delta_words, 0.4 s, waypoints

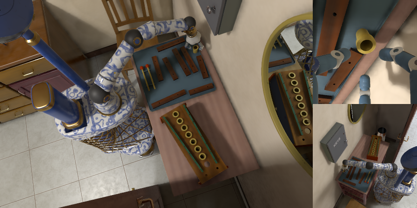R 112 1300 818, 20 98 5, 94 -21 29, 49, tips 0 -33 146, 28 16 146, -28 16 146. Base. Camera 1400, -11 94 31, 99 11 0

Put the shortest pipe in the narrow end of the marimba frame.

R right 2 down 12 away 12 tipaway 1 open 1t500500500i500500500m500500500 B500500500
